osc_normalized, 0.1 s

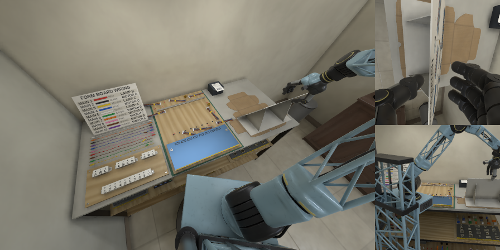R 711 -378 295, 34 18 -92, 81 45 38, 46, tips 0 -36 175, 30 33 178, 0 33 178, -30 33 178. Base. Head 7 54. Camera 13 211 827, 59 7 -81, 12 -99 0

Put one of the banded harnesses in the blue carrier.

[-0.021, -0.004, 0.051, 0.000, 0.000, 0.000, 0.39, 0.000, 0.000, 0.000, 0.000, 0.000, 0.000, 0.000, 0.000, 0.000, 0.000, 0.000, 0.000, 0.000, 0.000, 0.000, 0.000, 0.000]
